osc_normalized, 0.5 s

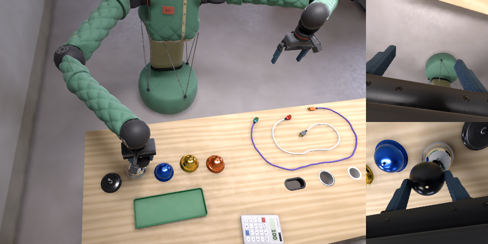R 977 -266 91, -1 0 -100, 0 -100 0, 62. L 672 400 233, 0 0 -100, 0 -100 0, 110. Camera 1291 -228 901, -48 16 -86, 18 98 8

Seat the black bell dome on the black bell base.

[0.237, -0.633, -0.019, 0.000, 0.000, 0.000, 0.02, -0.003, 0.002, 0.001, 0.000, 0.000, 0.000, -1.00]
